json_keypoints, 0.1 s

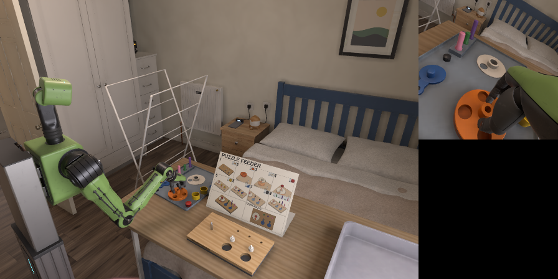R 559 -97 42, -1 12 -99, 100 1 0, 16, tips 15 25 125, 15 70 126, 6 44 74, -10 40 66. Base. Camera -285 -1142 995, 66 61 -44, 68 -74 -2
{"arm": {"points": [559.8, -111.9, 160.7, 540.9, -97.6, 41.6, 577.3, -97.2, 41.5], "thumb": [14.8, 25.5, 124.7], "index": [15.3, 70.0, 125.8], "middle": [5.9, 43.8, 74.4], "ring": [-9.9, 40.1, 65.9]}, "base": [0.0, 0.0, 0.000]}

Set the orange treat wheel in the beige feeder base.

{"arm": {"points": [559.7, -111.7, 160.9, 545.3, -97.5, 41.8, 573.0, -97.2, 41.7], "thumb": [15.8, 34.5, 121.7], "index": [16.3, 61.0, 122.8], "middle": [6.0, 43.8, 72.4], "ring": [-9.9, 40.1, 64.0]}}
